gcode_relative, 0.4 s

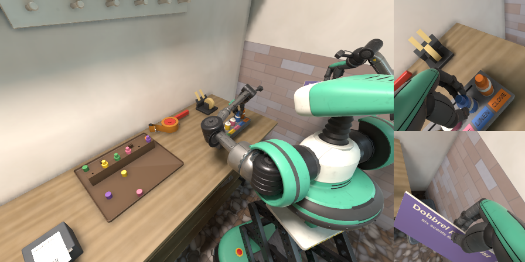R 395 -394 342, 0 0 -100, 94 -33 0, 0, tips 16 39 124, 24 53 126, 6 52 125, -10 43 56, -22 42 51. L 608 -35 102, -7 -15 -99, -98 -17 10, 20, tips 15 -28 125, 24 -64 126, 6 -62 126, -10 -43 56, -22 -42 51. Base. Camera -177 538 717, 72 -27 -63, -34 -94 2

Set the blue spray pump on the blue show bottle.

T2 G91 G1 X0.0 Y0.0 Z0.0 A0.0 B0.0 C0.0 S25.9
T2 M100 (thumb) -1.0 7.0 1.1
T2 M100 (index) -0.4 -5.9 1.1
T2 M100 (middle) 0.0 -5.3 1.2
